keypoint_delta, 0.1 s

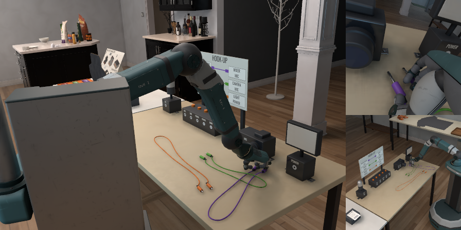R 297 667 1110, 0 92 39, 100 0 1, 14, tips 17 26 106, 18 67 107, 6 43 75. Base. Camera 672, -2 35 94, 100 6 0

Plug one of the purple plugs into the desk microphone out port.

R499512504494500499503500500t500500500i500500500m500500500 B500500500
